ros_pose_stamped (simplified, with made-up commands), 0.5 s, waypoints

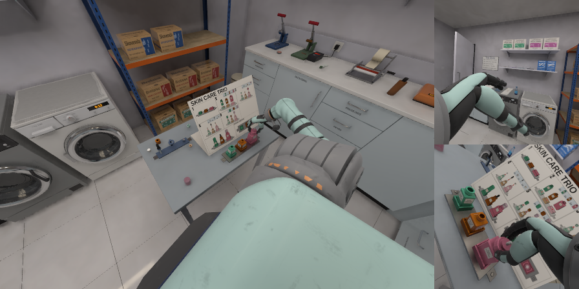R 252 -598 95, -1 0 -100, 98 22 -1, 25, tips 13 21 104, 20 58 105, 5 59 105. L 284 453 470, 65 -61 -46, -76 -51 -40, 81, tips 13 10 103, 18 -89 104, 3 -89 105. Base. Head -49 51. Camera 44 -56 655, 41 -47 -78, -75 -66 1
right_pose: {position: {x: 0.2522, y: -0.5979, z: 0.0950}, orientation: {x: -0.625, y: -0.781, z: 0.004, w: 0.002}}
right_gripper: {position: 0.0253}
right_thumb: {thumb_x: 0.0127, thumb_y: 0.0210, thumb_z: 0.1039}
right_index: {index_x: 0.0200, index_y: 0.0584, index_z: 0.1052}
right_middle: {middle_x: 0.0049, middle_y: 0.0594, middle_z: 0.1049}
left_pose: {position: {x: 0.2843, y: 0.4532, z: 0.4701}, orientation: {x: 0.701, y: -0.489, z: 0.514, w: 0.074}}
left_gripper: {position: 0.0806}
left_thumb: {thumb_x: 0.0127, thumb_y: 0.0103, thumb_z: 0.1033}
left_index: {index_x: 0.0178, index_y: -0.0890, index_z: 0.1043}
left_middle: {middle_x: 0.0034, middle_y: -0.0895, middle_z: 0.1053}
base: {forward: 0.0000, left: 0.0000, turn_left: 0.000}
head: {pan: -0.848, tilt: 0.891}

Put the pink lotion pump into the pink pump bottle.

right_pose: {position: {x: 0.2505, y: -0.5971, z: 0.0938}, orientation: {x: -0.932, y: -0.363, z: 0.002, w: 0.002}}
right_gripper: {position: 0.0102}
right_thumb: {thumb_x: 0.0156, thumb_y: 0.0394, thumb_z: 0.0988}
right_index: {index_x: 0.0189, index_y: 0.0468, index_z: 0.1026}
right_middle: {middle_x: 0.0044, middle_y: 0.0491, middle_z: 0.1018}
left_pose: {position: {x: 0.2839, y: 0.4525, z: 0.4705}, orientation: {x: 0.701, y: -0.489, z: 0.514, w: 0.073}}
base: {forward: -0.0001, left: -0.0001, turn_left: 0.000}
head: {pan: -0.847, tilt: 0.891}
